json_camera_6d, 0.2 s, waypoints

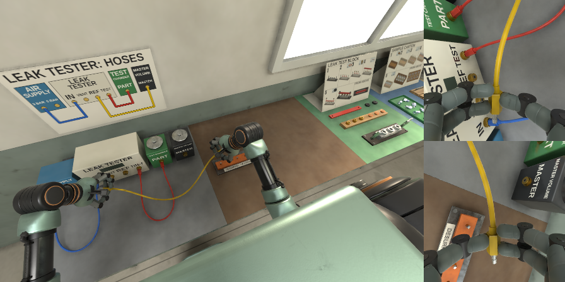R 25 52 731, -40 31 86, -63 -78 0, 8, tips 0 -14 130, 12 11 131, -12 11 131. L -393 182 631, 10 18 98, -5 98 -17, 7, tips 0 14 130, 12 -9 131, -12 -11 131. Base. Camera 754, 0 -61 -79
{"right": {"position": [0.025, 0.052, 0.731], "rotation": [-0.670, 0.544, -0.505, -0.628, -0.778, -0.004], "gripper": 0.008, "thumb": [0.000, -0.014, 0.130], "index": [0.012, 0.011, 0.131], "middle": [-0.012, 0.011, 0.131]}, "left": {"position": [-0.393, 0.182, 0.631], "rotation": [0.994, 0.031, -0.105, -0.049, 0.983, -0.175], "gripper": 0.007, "thumb": [0.000, 0.014, 0.130], "index": [0.012, -0.009, 0.131], "middle": [-0.012, -0.011, 0.131]}, "base": [0.000, 0.000, 0.000]}

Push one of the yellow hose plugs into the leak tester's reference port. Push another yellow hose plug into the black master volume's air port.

{"right": {"position": [0.001, 0.055, 0.733], "rotation": [-0.545, 0.627, -0.556, -0.717, -0.692, -0.077], "gripper": 0.000, "thumb": [0.000, 0.005, 0.117], "index": [0.012, -0.007, 0.119], "middle": [-0.012, -0.005, 0.120]}, "left": {"position": [-0.392, 0.178, 0.639], "rotation": [0.969, 0.157, -0.192, -0.190, 0.968, -0.166], "gripper": 0.000, "thumb": [0.000, -0.006, 0.114], "index": [0.012, 0.006, 0.122], "middle": [-0.012, 0.007, 0.119]}, "base": [0.000, 0.000, 0.000]}
